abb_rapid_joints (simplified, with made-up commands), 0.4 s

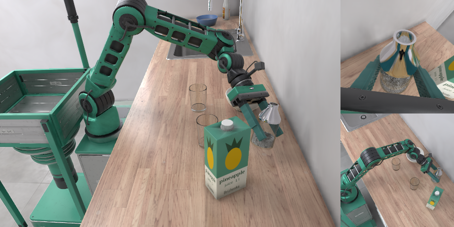R joints 26 30 31 96 60 4 6, 936 -388 86, 38 -75 -54, -78 -58 25, 66. Camera 749 -1048 601, -14 83 -54, 99 11 -9
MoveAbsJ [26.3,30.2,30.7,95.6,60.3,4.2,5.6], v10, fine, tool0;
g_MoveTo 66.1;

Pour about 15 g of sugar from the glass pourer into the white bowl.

MoveAbsJ [21.7,28.9,28.5,97.3,62.1,3.6,-9.5], v80, fine, tool0;
g_MoveTo 55.8;
